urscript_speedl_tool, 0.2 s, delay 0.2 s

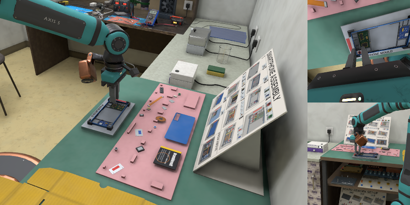R -106 482 741, 0 100 1, -29 0 -96, 16. Camera 523, 5 55 83, 100 -9 0

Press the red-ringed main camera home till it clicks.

speedl(in_tool([-0.024, 0.005, 0.003, -0.01, 0.02, 0.00]), a=5)
rq_move(250)
